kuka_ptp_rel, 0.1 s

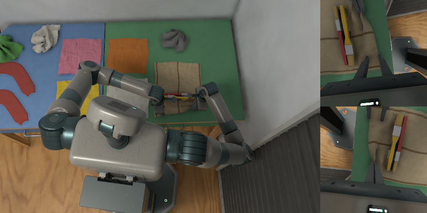R joints 8 39 -25 113 50 -94 -64, 433 -281 835, -3 20 -98, 99 14 0, 2. L joints 56 7 -102 103 51 -76 20, 391 -108 835, 2 -13 -99, -99 -13 0, 36. Torso joints 876. Base. Camera -131 -153 2357, 34 4 -94, 13 -99 1

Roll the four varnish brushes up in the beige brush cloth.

R: GRIP(0.0)
L: PTP_REL {A1 0.03, A2 0.23, A3 0.13, A4 -0.01, A5 0.14, A6 0.29, A7 -0.29}
L: GRIP(28.9)
